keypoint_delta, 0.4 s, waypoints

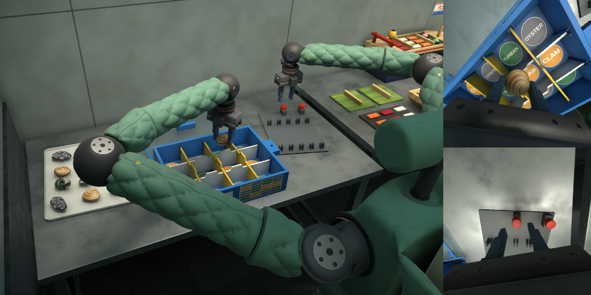R 309 837 1450, 0 100 0, 91 0 41, 44. L 34 797 1080, -1 100 1, 85 1 -52, 47. Base. Camera 929, 2 61 79, 100 -4 0

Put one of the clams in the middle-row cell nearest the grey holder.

R500500500 L584507499477500481526501518 B500500500
